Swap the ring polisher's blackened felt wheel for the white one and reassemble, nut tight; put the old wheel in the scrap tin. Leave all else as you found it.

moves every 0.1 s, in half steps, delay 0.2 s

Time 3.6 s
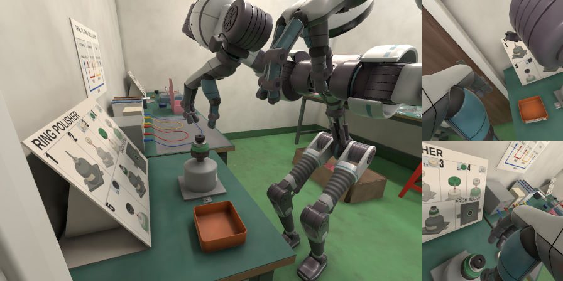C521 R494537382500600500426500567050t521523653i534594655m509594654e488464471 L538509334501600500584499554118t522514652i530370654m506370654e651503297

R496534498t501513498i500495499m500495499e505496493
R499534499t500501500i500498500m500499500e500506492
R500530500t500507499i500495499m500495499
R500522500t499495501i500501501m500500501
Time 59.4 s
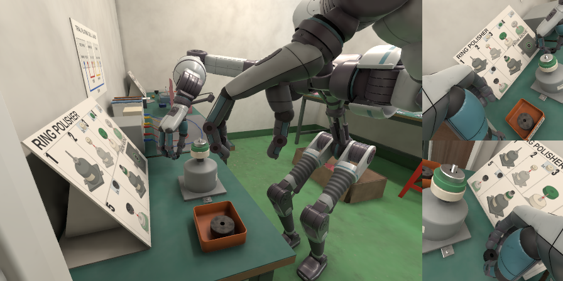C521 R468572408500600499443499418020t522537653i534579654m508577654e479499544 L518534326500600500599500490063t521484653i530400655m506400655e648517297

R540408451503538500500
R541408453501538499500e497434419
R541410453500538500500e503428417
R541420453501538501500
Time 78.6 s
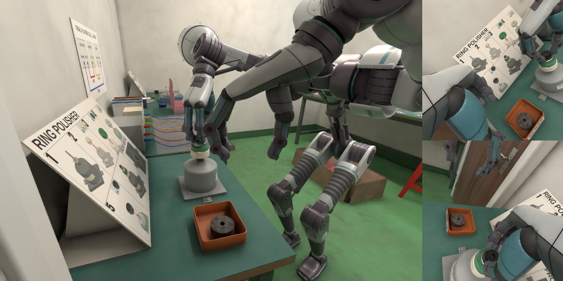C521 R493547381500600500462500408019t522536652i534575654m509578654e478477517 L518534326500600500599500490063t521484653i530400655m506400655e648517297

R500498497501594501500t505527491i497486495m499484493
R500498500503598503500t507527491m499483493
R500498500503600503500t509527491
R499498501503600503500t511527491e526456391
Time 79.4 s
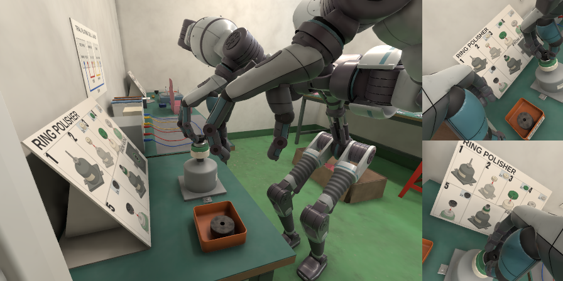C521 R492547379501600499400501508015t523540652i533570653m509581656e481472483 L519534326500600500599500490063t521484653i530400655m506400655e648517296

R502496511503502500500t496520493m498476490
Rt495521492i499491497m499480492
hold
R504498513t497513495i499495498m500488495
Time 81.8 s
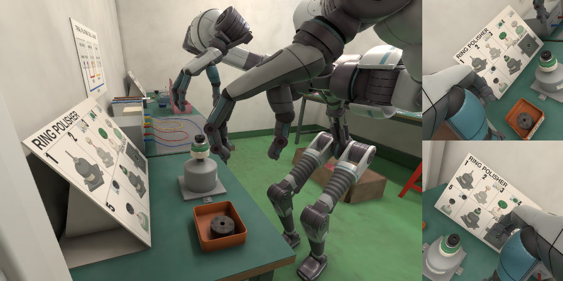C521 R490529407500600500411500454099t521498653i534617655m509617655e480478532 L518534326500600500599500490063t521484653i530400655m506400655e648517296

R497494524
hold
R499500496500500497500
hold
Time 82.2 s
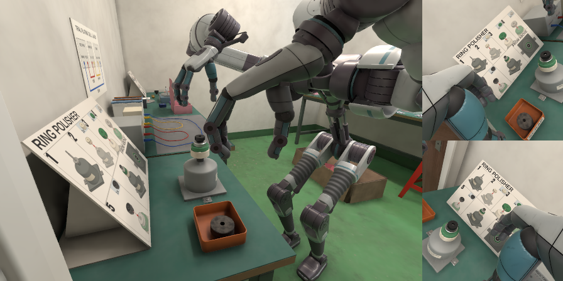C521 R489527414499600500419499441100t521497653i534618654m509618654e482481542 L519534327500600500599500490063t521484653i530400655m506400655e648517297

R499500501500500500500
R500500503
hold
hold
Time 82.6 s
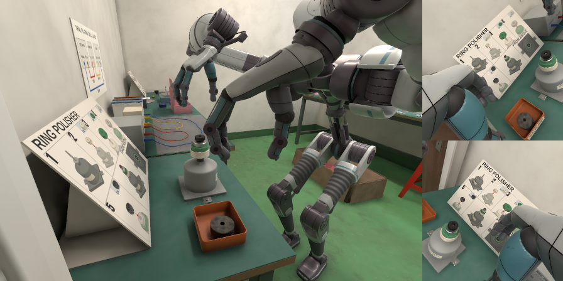C521 R489527414500600500419500441100t521497653i534618654m509618654e482481542 L518534326500600500599500490063t521484653i530400655m506400655e648517296

hold
hold
hold
hold
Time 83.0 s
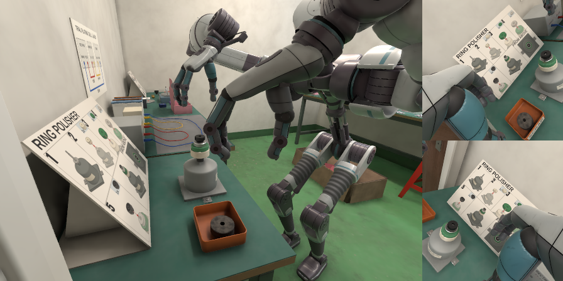C521 R489527414500600500419500441100t521497653i534618654m509618654e482481542 L518534326500600500599500490063t521484653i530400655m506400655e648517296

hold
hold
hold
hold
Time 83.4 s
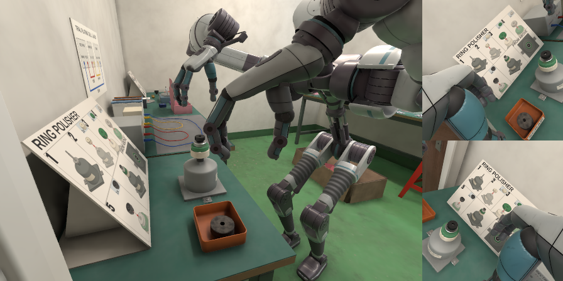C521 R489527414500600500419500441100t521497653i534618654m509618654e482481542 L518534326500600500599500490063t521484653i530400655m506400655e648517296

done
